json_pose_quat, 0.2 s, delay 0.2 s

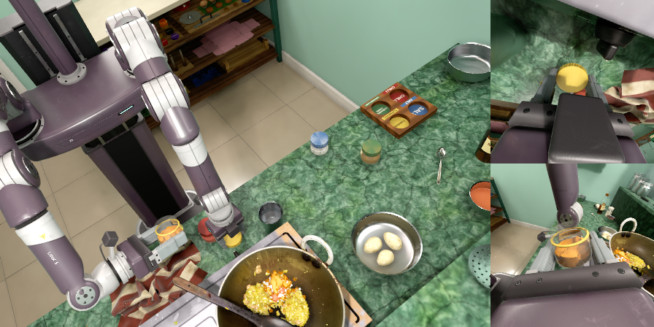R 519 3 278, -13 97 -22, 91 20 36, 63. L 495 129 46, 1 0 -100, 10 -100 0, 57. Base. Camera 1008 33 1050, -56 22 -80, 55 82 -16
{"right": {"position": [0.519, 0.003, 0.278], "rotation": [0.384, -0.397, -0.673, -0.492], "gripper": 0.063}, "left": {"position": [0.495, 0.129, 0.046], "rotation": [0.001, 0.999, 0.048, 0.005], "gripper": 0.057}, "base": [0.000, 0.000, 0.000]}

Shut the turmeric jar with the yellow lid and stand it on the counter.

{"right": {"position": [0.486, 0.007, 0.248], "rotation": [0.464, -0.429, -0.611, -0.477], "gripper": 0.055}, "left": {"position": [0.484, 0.137, 0.152], "rotation": [-0.001, 0.930, 0.367, 0.000], "gripper": 0.048}}
